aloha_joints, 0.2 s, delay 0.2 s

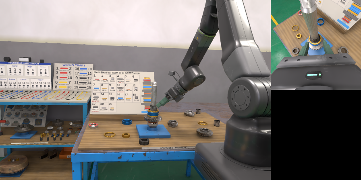R joints -8 36 104 84 31 63, 511 173 176, 43 57 -70, 80 -60 0, 49. Torso joints 484. Base. Camera -460 409 403, 98 -10 -16, -10 -99 3
[-0.144, 0.629, 1.814, 1.459, 0.535, 1.094, 0.45, 0.484, 0.000, 0.000, 0.000]

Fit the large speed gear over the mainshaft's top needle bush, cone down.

[0.109, 0.653, 1.873, 1.401, 0.672, 0.918, 0.86, 0.484, 0.000, 0.000, 0.000]
